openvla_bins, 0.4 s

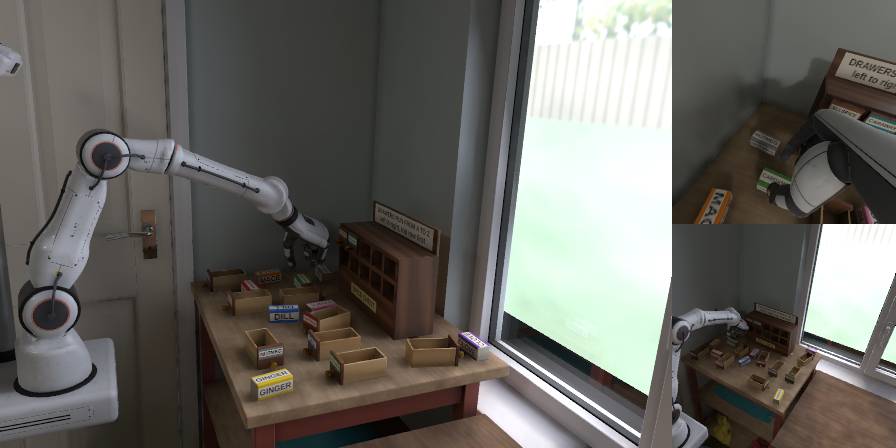R -97 111 1626, -17 81 57, 93 -6 36, 25, tips 22 34 176, 22 99 178, 9 62 106, -14 57 94, -30 55 85. Base. Camera 600, 3 -97 -25

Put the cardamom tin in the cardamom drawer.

138 140 108 111 129 121 47 128 128 128 128 128 128 128 128 128 128 128 128 128 128 128 128 128 128
